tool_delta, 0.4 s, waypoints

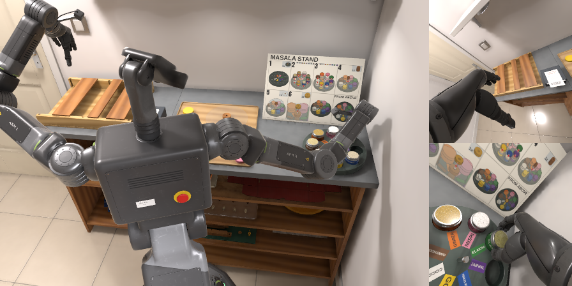R 519 993 1156, 0 100 1, 25 -1 97, 44, tips 14 16 124, 24 75 125, 6 75 125, -10 43 56, -22 42 51. L -538 588 1169, 0 100 0, 18 0 -98, 96, tips 15 12 123, 21 -106 124, 4 -106 125, -13 -107 122, -28 -104 102. Base. Camera 1053, -3 66 75, 100 5 0

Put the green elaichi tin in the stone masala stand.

R500500508501500500485t500513498i499493499m500493498r500499501l500500500 L500500500 B501500500
